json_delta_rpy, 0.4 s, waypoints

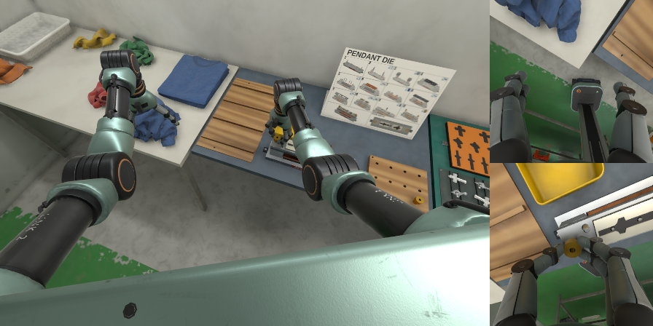R 619 -208 116, 0 0 -100, -73 -68 0, 18, tips 0 -18 145, 12 16 146, -12 18 146. L 658 238 218, 0 0 -100, 0 -100 0, 126, tips 0 75 145, 12 -74 147, -12 -74 147. Base. Camera 123 -9 807, 49 -7 -87, -14 -99 0

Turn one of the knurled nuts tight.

{"right": {"position": {"x": -0.1, "y": -0.3, "z": 0.5}, "rotation": {"roll": 0.0, "pitch": 0.1, "yaw": -26.8}, "grip": 0.03, "thumb": {"thumb_x": 0.0, "thumb_y": 11.4, "thumb_z": -5.2}, "index": {"index_x": 0.0, "index_y": -8.3, "index_z": -3.1}, "middle": {"middle_x": 0.0, "middle_y": -8.6, "middle_z": -2.7}}, "left": {"position": {"x": -0.4, "y": 0.0, "z": 0.2}}, "base": {"forward": -0.1, "left": 0.0, "turn_left": 0.0}}
